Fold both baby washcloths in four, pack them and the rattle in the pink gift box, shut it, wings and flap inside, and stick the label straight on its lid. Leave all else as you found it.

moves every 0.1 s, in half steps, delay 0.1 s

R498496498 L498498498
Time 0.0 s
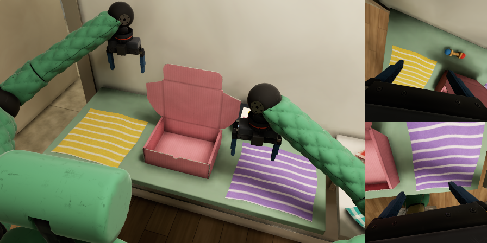C542 R551689423500600500598500481110e635688348 L445672520500600500598500481110e345669463

R498494498 L498494498
R498486498e497494508 L498486498e508492505
R496474498e497482508 L498474498e508482503
R496462498e497472508 L498464498e510472503
R498456498e497470510 L496456498e510468505
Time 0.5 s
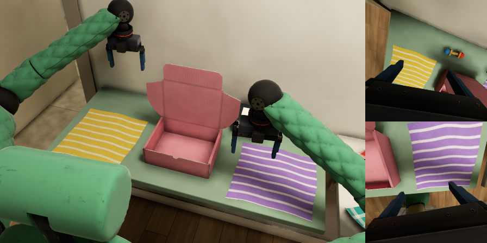C542 R551686423500600500598500481110e635685348 L445668520500600500598500481110e345666463

R498452500e497468512 L498452498e510462505
R498456500e497466510 L498456498e510466505
R498458498e497468508 L498460498e510468505
R496458498e497468508 L498460498e510466503
R496458498e497468508 L498458498e510466503
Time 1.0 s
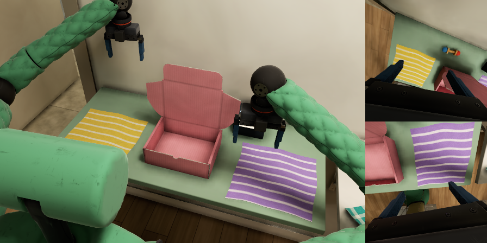C542 R551673424500600500598500481110e635673349 L445656520500600500598500481110e345654463

R498464498e498472506 L496464498e510472503
R498466498e498474506 L496466498e510472503
R498466500e497474508 L498466498e508472505
R496460498e497470508 L498460498e510468503
R496460498e497468508 L498460498e510468503
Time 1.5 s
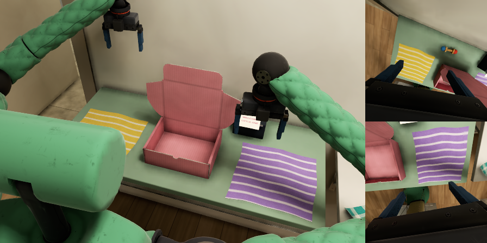C542 R551665424500600500598500481110e635666348 L445648520500600500598500481110e345647463

R498466498e498474506 L496466498e510474503
R498466498e498474506 L496468498e510474505
R498456498e497466508 L498458498e510464505
R496456498e497464508 L498456498e510462503
R496456498e497468510 L496456498e512466505
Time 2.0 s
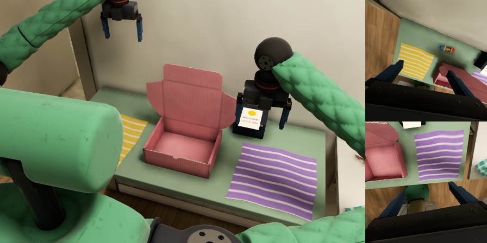C542 R551654423500600500598500481110e635654348 L445637520500600500598500481110e345635463

R498460498e497470508 L496460498e510468505
R498458500e497466508 L498458498e510464503
R498460498e497468508 L498460498e510466505
R496460498e497470508 L498462498e512468503
R496460498e497468508 L498462498e512466503
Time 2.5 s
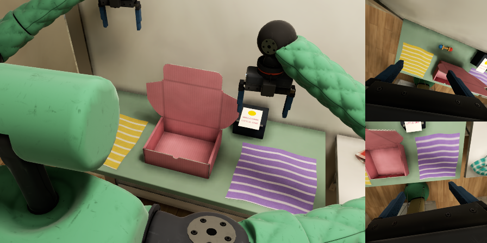C542 R551645423500600500598500481110e635646348 L445628520500600500598500481110e345627463

R498462498e497472508 L496464498e510470503
R498472498e498478506 L496472498e510478505
R496484500e498484504 L498484498e508484503
hold
hold
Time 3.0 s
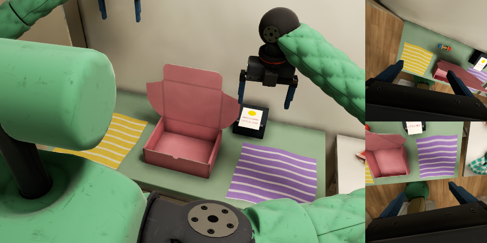C542 R551638424500600500598500481110e635637348 L445621520500600500598500481110e345618463

hold
hold
hold
hold
B499500499
B497500498
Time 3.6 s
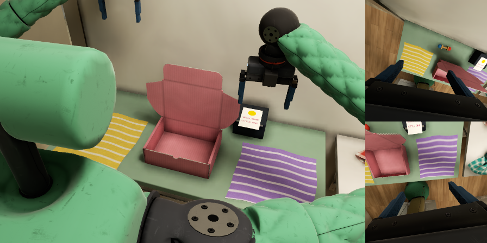C542 R551639424500600500598500481110e635637348 L445622520500600500598500481110e345618463

R498496496 B496500497
B495500497
B493500496
B492500495
B491500495
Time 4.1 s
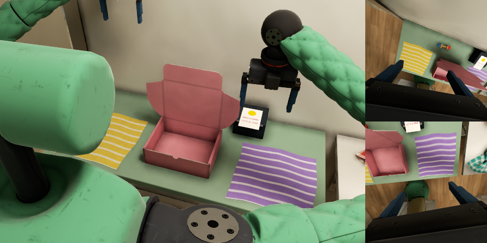C542 R552639420500600500598500480110e635637343 L447621518500600500598500480110e346618462

B491500494
B490500493
B490500493
B490500493
L496496498 B490500494
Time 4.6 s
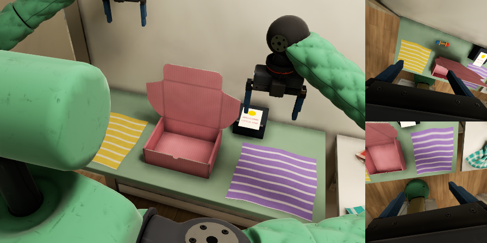C542 R553639411500600500597500477110e635637331 L451621512500600500597500477110e349618458

B489500494
B490500494
B491500494
B492500494
B493500495
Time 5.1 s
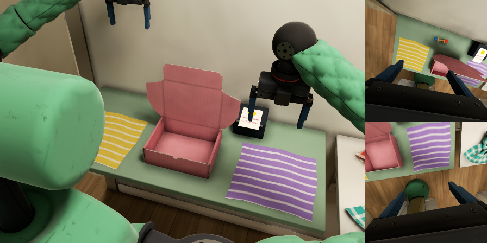C542 R554638404500600500597500475110e634637324 L454621507500600500597500475110e351618456

B494500496
B495500497
B496500498
hold
hold
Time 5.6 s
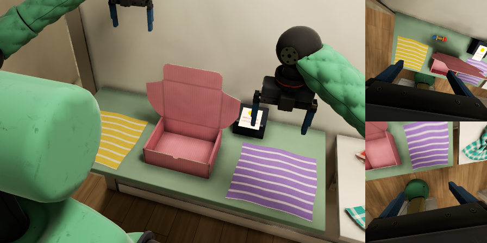C542 R555639400500600500596500474110e634637318 L456621504500600500596500474110e353618454

hold
hold
hold
hold
hold
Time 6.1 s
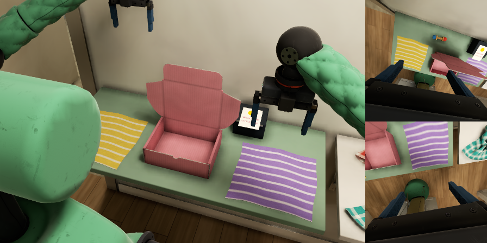C542 R555639400500600500596500474110e634637318 L457621504500600500596500474110e353618454

hold
hold
hold
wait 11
R478506507e497498522 L494510500e500494500
R455518515500500500460e494488538 L490524499500500500460e488482497
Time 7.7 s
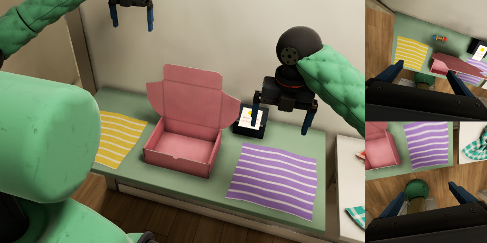C542 R555639400500600500596500474110e634636319 L457622504500600500596500474110e352618454

R424532527500502500460e488470559 L482540503500502500460e474476492
R401542538500502500460e483454577 L478552505500502498460e469478490
R389548543e474466599 L478562507500502498460e471476490
R387548543502502500460e463500612 L478564507500502500466e475480490
R387550543502502500472e454512615 L480562505500502500500e480500493
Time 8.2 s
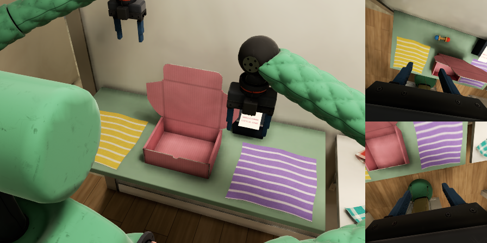C542 R532650409500600499596499473060e628629341 L452636505500600500596500472047e341610450

R387552543502502502500e449498613 L480562503e486522497
R385552543502502502500e441506614 L480562505500502498500
R385550543502502500500e432522616 L478564505
R387550543500502500500e429532610 L478564505500502500500
R387550543500502502500 L480564505500504500500
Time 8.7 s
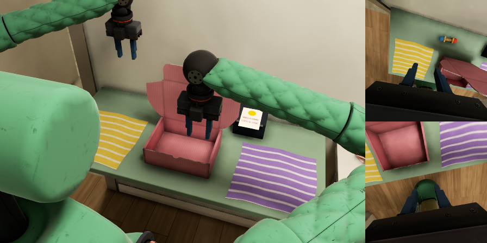C542 R505663420501600500596499471042e615630365 L448652507500600500596500471042e336615449

R387552543502502502500 L480564505
R387554543502502500500 L482562505
R387552543502502500500 L482562503502502500500
R389550543e407534580 L482562503
R389552543502502502500e403534574 L482564505500502500500
